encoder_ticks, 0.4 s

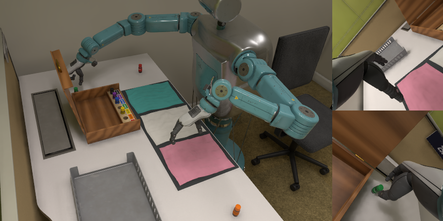R joints 99 31 -98 51 -106 47 -146, 747 -298 80, 0 0 -100, 100 -8 0, 22, tips 15 21 125, 16 73 126, 7 44 74. L joints 29 86 -2 135 70 -77 46, 447 350 201, 0 0 -100, -100 0 0, 96, tips 15 12 123, 21 -106 124, 4 -106 125. Torso joints 199. Base. Camera 865 978 955, -35 -68 -65, -91 42 5
3177,2399,928,2626,844,2586,386,22,15,21,125,16,73,126,7,44,74,2380,3024,2024,3584,2850,1174,2577,96,15,12,123,21,-106,124,4,-106,125,199,0,0,2048

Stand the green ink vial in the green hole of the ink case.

3170,2396,927,2622,841,2578,388,20,15,23,124,16,71,125,7,44,74,2381,3024,2024,3584,2850,1174,2577,96,15,12,123,21,-106,124,4,-106,125,199,0,0,2048
